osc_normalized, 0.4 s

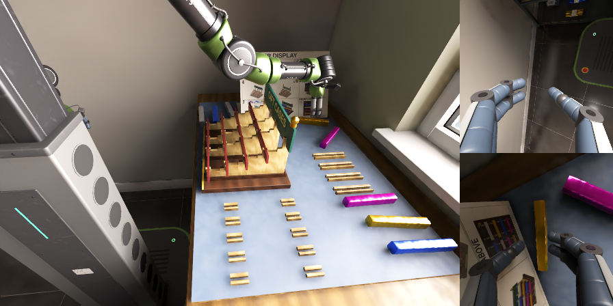R 343 -834 81, 12 -22 -97, -95 25 -17, 36, tips 0 -27 145, 12 26 146, -12 26 146. L 303 140 46, 42 -11 -90, -91 -2 -42, 36, tips 0 27 146, 12 -26 147, -12 -26 147. Base. Camera -455 -383 523, 77 -7 -64, -9 -100 1

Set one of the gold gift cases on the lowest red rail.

[-0.008, 0.007, -0.167, 0.000, 0.000, 0.000, 0.44, 0.000, 0.000, 0.000, 0.000, 0.000, 0.000, 0.000, 0.000, 0.000, 0.000, 0.000, 0.000, 0.000, 0.000, 0.000, 0.43, 0.000, 0.000, 0.000, 0.000, 0.000, 0.000, 0.000, 0.000, 0.000, 0.000, 0.000, 0.000]
